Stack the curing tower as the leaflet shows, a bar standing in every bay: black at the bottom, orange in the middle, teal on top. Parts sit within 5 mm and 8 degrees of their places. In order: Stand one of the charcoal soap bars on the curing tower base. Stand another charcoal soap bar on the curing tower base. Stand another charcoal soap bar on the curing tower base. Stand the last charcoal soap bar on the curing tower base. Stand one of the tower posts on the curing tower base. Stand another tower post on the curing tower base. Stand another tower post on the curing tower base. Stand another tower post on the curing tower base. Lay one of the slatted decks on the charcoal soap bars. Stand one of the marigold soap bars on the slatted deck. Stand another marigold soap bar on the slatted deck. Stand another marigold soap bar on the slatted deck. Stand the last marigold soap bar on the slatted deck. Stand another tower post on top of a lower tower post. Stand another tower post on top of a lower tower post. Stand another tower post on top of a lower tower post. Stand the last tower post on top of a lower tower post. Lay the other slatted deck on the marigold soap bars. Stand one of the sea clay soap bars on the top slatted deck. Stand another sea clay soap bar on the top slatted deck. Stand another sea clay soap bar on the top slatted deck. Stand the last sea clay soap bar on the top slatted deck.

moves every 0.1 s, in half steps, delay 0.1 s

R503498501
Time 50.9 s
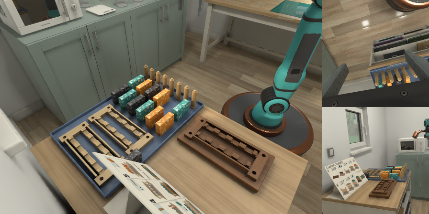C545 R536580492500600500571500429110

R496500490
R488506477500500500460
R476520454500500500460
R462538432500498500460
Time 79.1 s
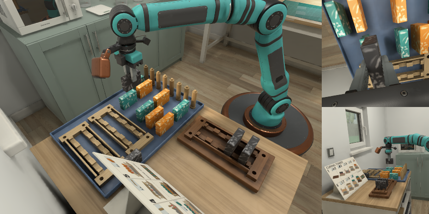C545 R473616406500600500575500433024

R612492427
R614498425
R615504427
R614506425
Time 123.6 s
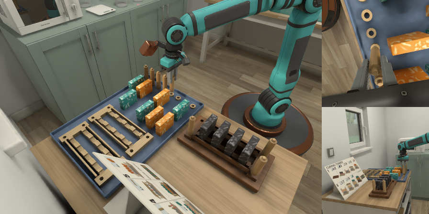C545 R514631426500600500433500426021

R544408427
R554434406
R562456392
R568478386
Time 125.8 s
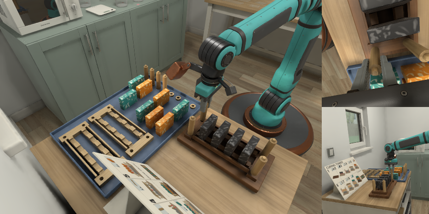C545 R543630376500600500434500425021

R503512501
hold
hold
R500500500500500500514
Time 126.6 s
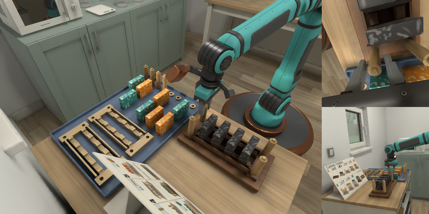C545 R543632376500600500434500425035

R503478501
R503460501
R498436501
R490424499500500500509
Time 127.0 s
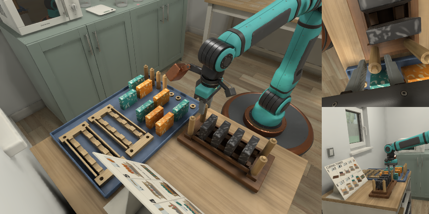C545 R543630376500600500434500425035

R461432491
R431452485
R400480476
R381498473500502500500
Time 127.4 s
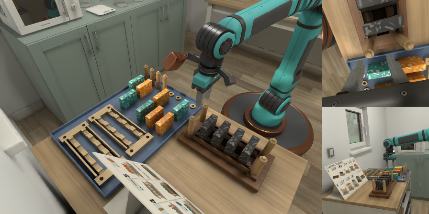C545 R538618375500600500434500424044

R373510472
R370516471
R371520473
R372524470501502502500
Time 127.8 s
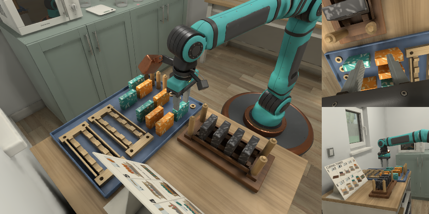C545 R516619370500600500434500425044

R373526472
R373528472
R375530470
R375532470498502501500
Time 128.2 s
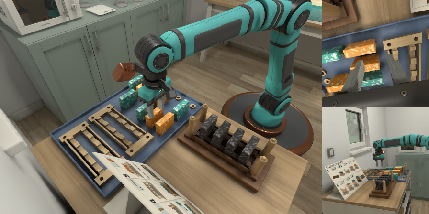C545 R494624365500600500433500426044

R375534470
R376534472
R376536472
R377538471501502502500
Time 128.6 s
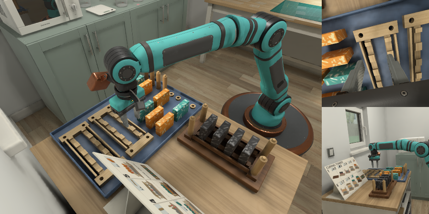C545 R472630360500600500433500426044

R380540472
R389540474
R409536480
R437528486
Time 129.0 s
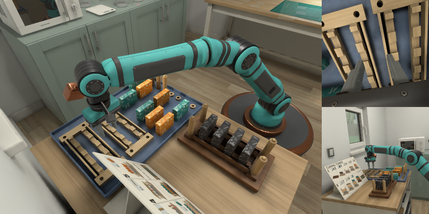C545 R451637355500600500432500427044

R467516493
hold
hold
hold
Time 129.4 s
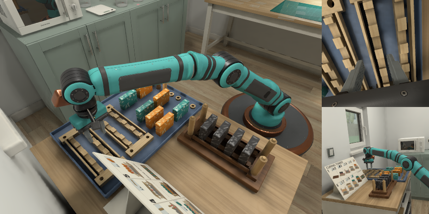C545 R442641353500600500432500427044

R502514499
R501530497
R501552497
R502562499
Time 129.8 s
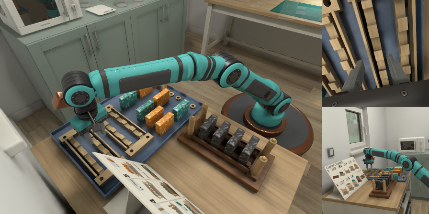C545 R442644353500600500432500427044

R503554501
R503538501
R503518501
hold
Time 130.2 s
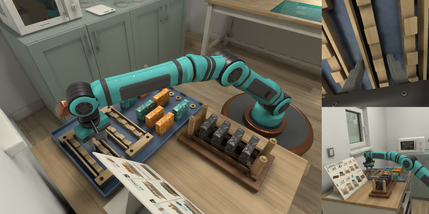C545 R442654353500600500432500427044

hold
R503496501500500500460
R503496501500500500460
R503496501500500500466
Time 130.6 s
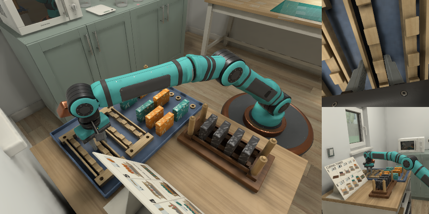C545 R442654353500600500432500427032

hold
R503494501
R503478501
R503458501
R511426507
R523402518
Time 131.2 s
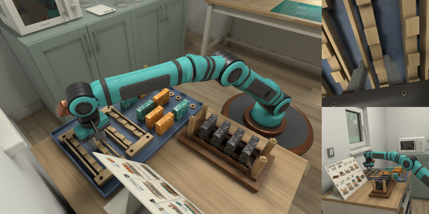C545 R442652353500600500432500427032

R544390536
R563394550
R581408560
R591422565
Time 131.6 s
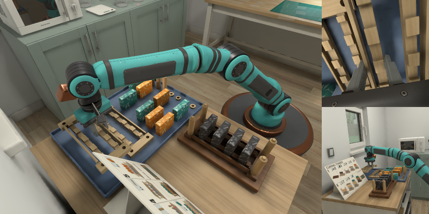C545 R447636358500600500432500427032

R601436566
R607444565500498500500
R612452561
R618456555
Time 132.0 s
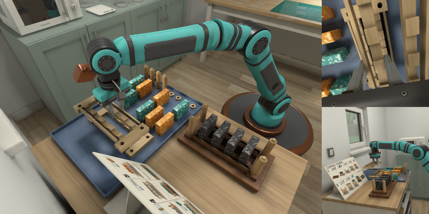C545 R463624369500600500432500427032

R621464549
R626468541
R629472532500498500500
R634476524
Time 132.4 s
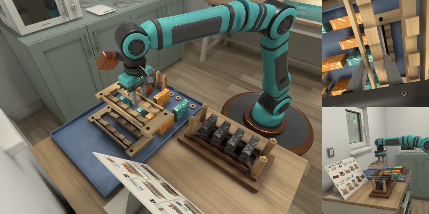C545 R483619378500600500433500426032

R636478513
R637484503
R636486490
R633490482
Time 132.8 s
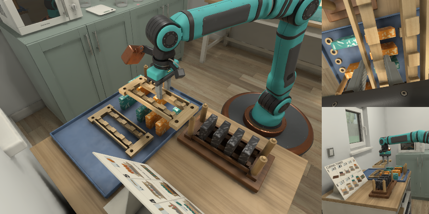C545 R506615381500600500433500426032

R631492471500498500500
R630494462
R627496450
R624498445
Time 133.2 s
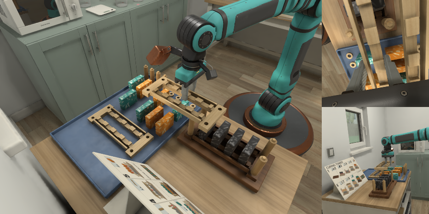C545 R528615377500600500434500425032

R619502437
R615504432
R610506428499498498500
R602508429
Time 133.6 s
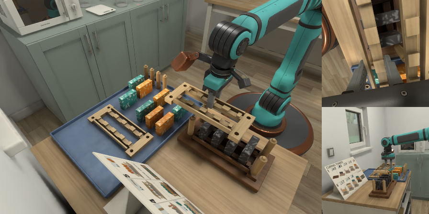C545 R549615366499600501434500425032

R580510440
R558510454
R532506472
R514502489
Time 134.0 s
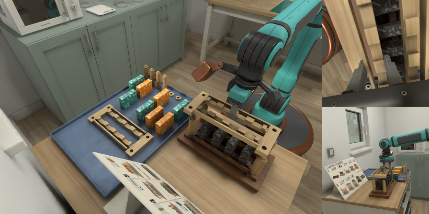C545 R564617356500600501434500425032

hold
R501496502498500501500
hold
hold
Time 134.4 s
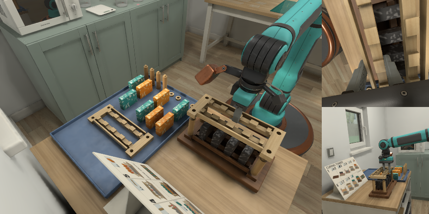C545 R566618354500600500434500425032

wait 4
R499498503
hold
hold
hold
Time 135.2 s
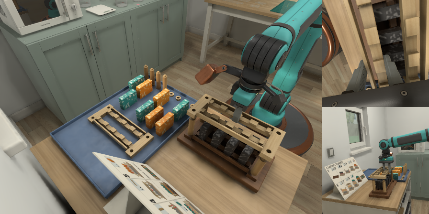C545 R565618354500600500434500424032

R503496501
R503502501
R503510501
R502518499
R500518500
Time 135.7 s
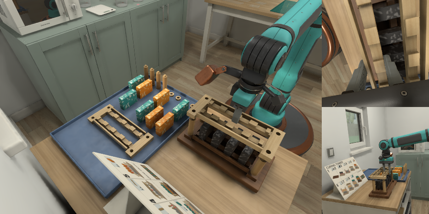C545 R566619354500600500434500424032

R500518500
R501518502
R501514502
hold
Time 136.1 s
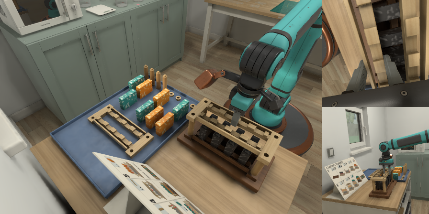C545 R565623354500600500434500424032

R501500502
hold
hold
R501500502500500500514
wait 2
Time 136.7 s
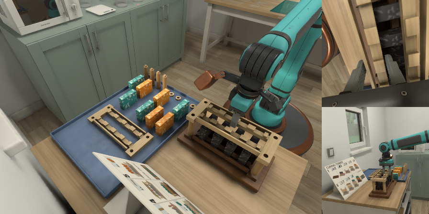C545 R565624354500600500435500424046

hold
R503488501
R503470501
R498454501500498500500
R492444505500494500500
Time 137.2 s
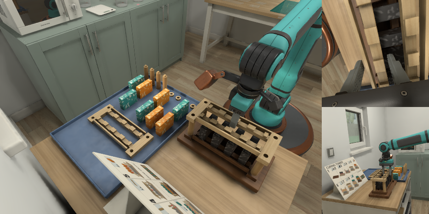C545 R565623354500600500434500424046

R481448507500484500500
R471458511500474500500
R461470513500464500496
R451478517500458500500
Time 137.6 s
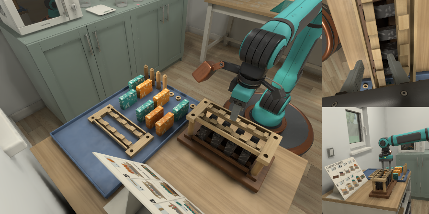C545 R563614355500600500441500420046

R444480519500454500500
R438482522500454500500
R436486522500454500500
R434490523500454500500
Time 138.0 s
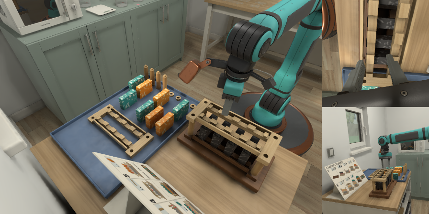C545 R553611358500600500463500407042

R434494523498454501500
R432496524498454501500
R431498522500454500500
R431500522501452502500
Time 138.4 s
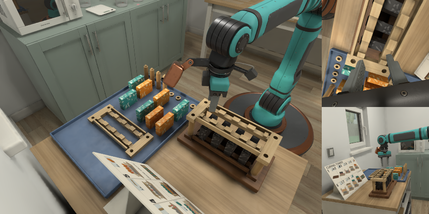C545 R542610361500600500490500400042

R431506522501452502500
R432508524498454501500
R432512524500454500500
R433516521500454500500
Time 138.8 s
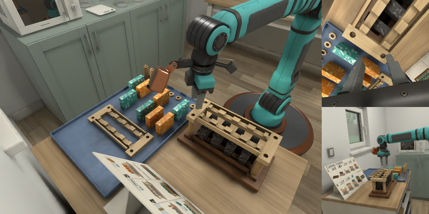C545 R530611365500600500519500402042

R433520521501454502500
R435526520500454500500
R437534521500454500500
R442544520500454500500
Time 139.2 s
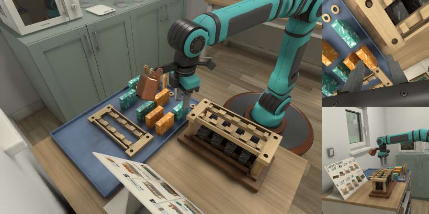C545 R518614369500600500545500411042

R447556517498454501500
R454568517498456501500
R464574514500466500500
R479568508501480502500
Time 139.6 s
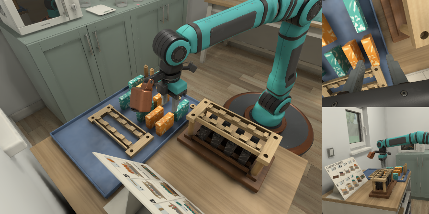C545 R508624372500600500568499427042

R490550504
hold
hold
hold
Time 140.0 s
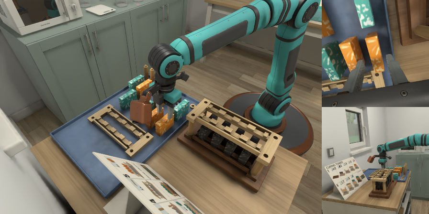C545 R505634373500600500574500433042

hold
hold
hold
R503496498
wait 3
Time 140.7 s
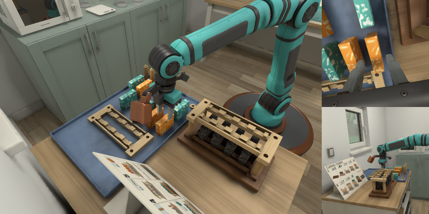C545 R505634373500600500574500433042

R503512501
R503530501500498500500
R503548501
R503556501
R503548501
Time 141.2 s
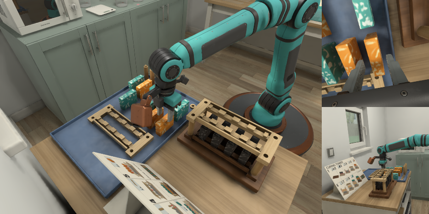C545 R505638373500600500575500433042

R503534501
R503518501
hold
hold
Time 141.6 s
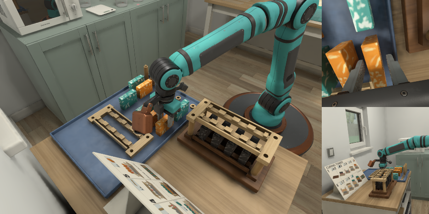C545 R505645373500600500575500433042

R503498501500500500460
R503498501500500500460
R503498501500500500470
hold
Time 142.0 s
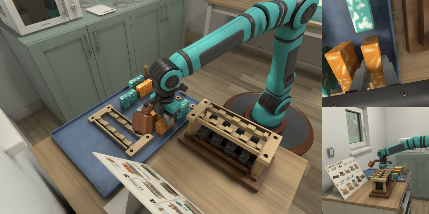C545 R505646373500600500575500433025

R503494501
R503480501
R504458500
R507424496
R511396495
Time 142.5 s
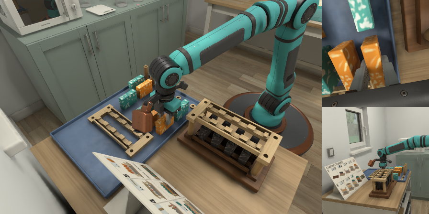C545 R505642373500600500575500433024

R520378490
R531372485
R546378476
R562386468
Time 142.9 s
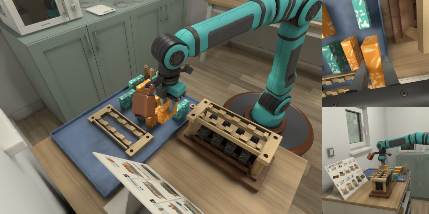C545 R508622371500600500575500433024

R578398458
R589410453
R599428447
R607442444
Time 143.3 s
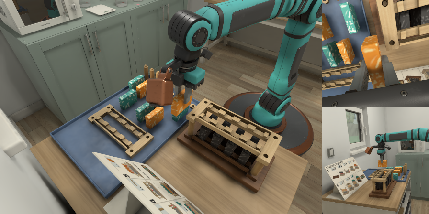C545 R521606364500600500575500433024

R613458440
R617470438500498500500
R619484437
R619492437
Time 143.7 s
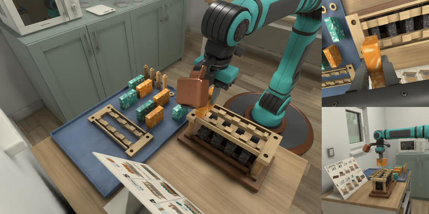C545 R540599354499600501575501434024

R619502437
R617510438
R613518440
R606524442
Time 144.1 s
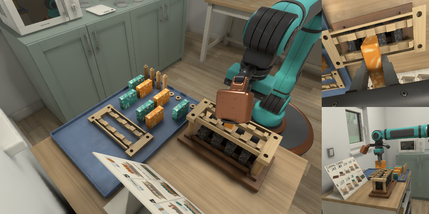C545 R560600343499600501575501434024

R585526455
R561524469
R533516484
hold
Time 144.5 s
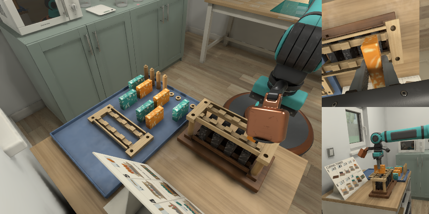C545 R574605335499600501575501434024

hold
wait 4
R500498504
hold
hold
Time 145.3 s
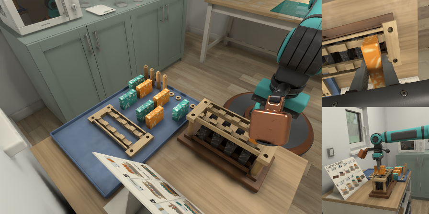C545 R575605335500600500575500434024

hold
R500506500
R498514501
R498522501
R501522502
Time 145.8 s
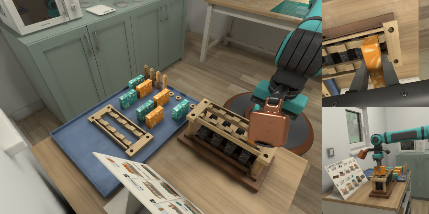C545 R574607335500600500575500434024

R501518502
R501514502500500500514
hold
hold
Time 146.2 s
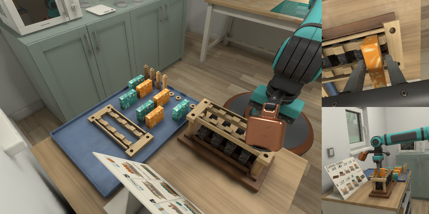C545 R574611335500600501575500434038

hold
R501494502
R501478502
R499458503
R493438507
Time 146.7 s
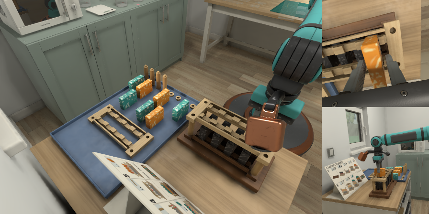C545 R574610335500600501575500434038

R481432515498500501503
R451446531
R422470549
R396496564
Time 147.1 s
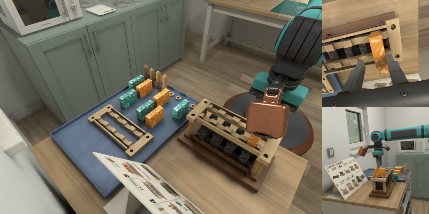C545 R571600337499600500575500434041

R386512570
R383522574
R383528574
R385536573
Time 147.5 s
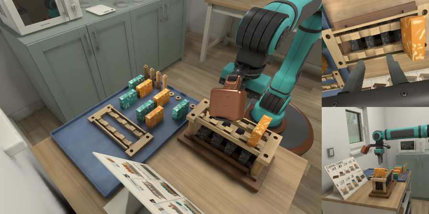C545 R553601347500600500575500434041

R384540571
R387544572
R386546570500502500500
R387550569
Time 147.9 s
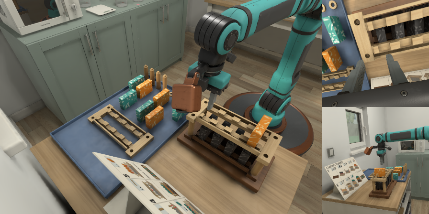C545 R533608359500600499575500434041

R389552568
R394558567
R395562566
R402568562
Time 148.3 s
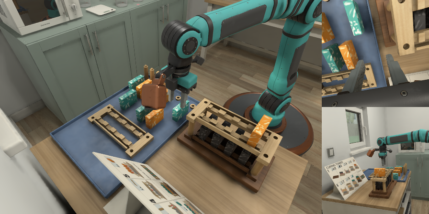C545 R513617371501600499575499433041

R409572555
R434566542
R458556527
R482534513
